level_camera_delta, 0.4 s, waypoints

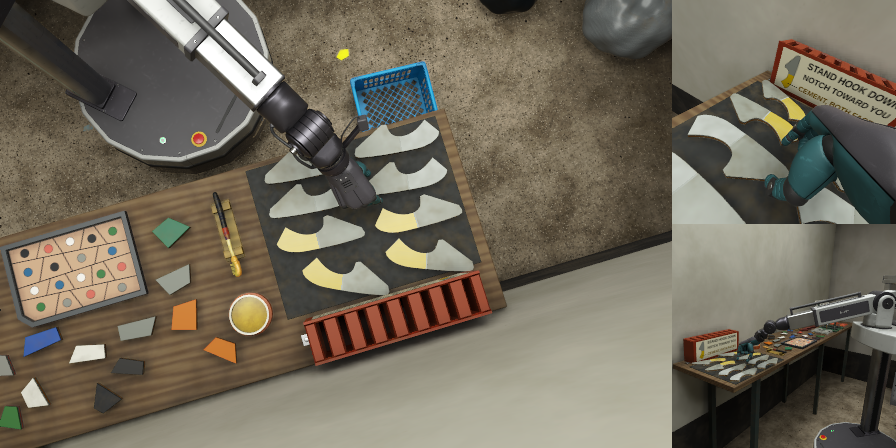R 71 1296 193, 33 93 13, 39 -1 -92, 25, tips 15 16 122, 15 79 123, 7 34 79, -8 29 70, -18 31 62. Base. Camera 2144, 0 100 9, 100 0 0

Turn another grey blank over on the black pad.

R485488471495520525501t500500500i500500500m500502507r499502508l500501505 B500500500
